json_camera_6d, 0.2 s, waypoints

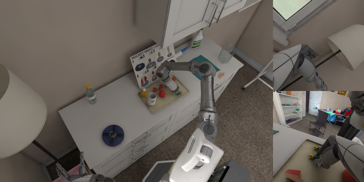R 321 -10 1592, 29 34 89, 56 70 -45, 3, tips 16 36 135, 17 63 136, 7 47 80, -11 44 71. L -337 348 979, -49 -76 43, 87 -38 31, 104, tips 9 10 133, 25 -112 135, 7 -113 135, -11 -113 131. Base. Camera 1333, 2 -56 -83
{"right": {"position": [0.321, -0.010, 1.592], "rotation": [0.773, -0.634, -0.010, 0.564, 0.695, -0.446], "gripper": 0.003, "thumb": [0.016, 0.036, 0.135], "index": [0.017, 0.063, 0.136], "middle": [0.007, 0.047, 0.080], "ring": [-0.011, 0.044, 0.071]}, "left": {"position": [-0.337, 0.348, 0.979], "rotation": [0.071, -0.530, -0.845, 0.869, -0.382, 0.313], "gripper": 0.104, "thumb": [0.009, 0.010, 0.133], "index": [0.025, -0.112, 0.135], "middle": [0.007, -0.113, 0.135], "ring": [-0.011, -0.113, 0.131]}, "base": [0.000, 0.000, 0.000]}

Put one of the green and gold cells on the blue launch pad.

{"right": {"position": [0.322, -0.010, 1.593], "rotation": [0.773, -0.635, -0.010, 0.564, 0.693, -0.449], "gripper": 0.000, "thumb": [0.017, 0.047, 0.131], "index": [0.019, 0.054, 0.132], "middle": [0.007, 0.047, 0.079], "ring": [-0.011, 0.044, 0.070]}, "left": {"position": [-0.337, 0.348, 0.979], "rotation": [0.072, -0.530, -0.845, 0.869, -0.382, 0.314], "gripper": 0.104, "thumb": [0.009, 0.010, 0.133], "index": [0.025, -0.112, 0.135], "middle": [0.007, -0.113, 0.135], "ring": [-0.011, -0.113, 0.131]}, "base": [0.000, 0.000, 0.000]}
